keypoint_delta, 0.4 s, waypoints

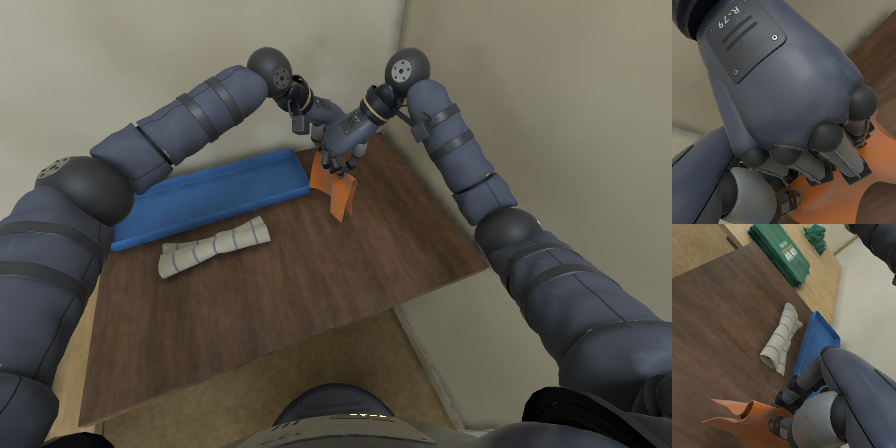R 11 405 447, -7 98 17, -93 0 -37, 0, tips 13 36 125, 20 50 125, 5 51 125, -13 48 122, -28 49 109. L -20 405 525, -7 98 16, -93 0 -37, 0, tips 16 -37 124, 22 -52 126, 4 -52 125, -12 -47 122, -28 -49 110. Base. Head -5 53. Camera 605, 0 80 60, 100 0 0

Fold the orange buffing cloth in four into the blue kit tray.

R497503507502501498502501498t504522492i500488495m500495497r500499500 L496505508500500499500500499t502478491i498512495m500506497r500500500l500500500 B586504558 E502498
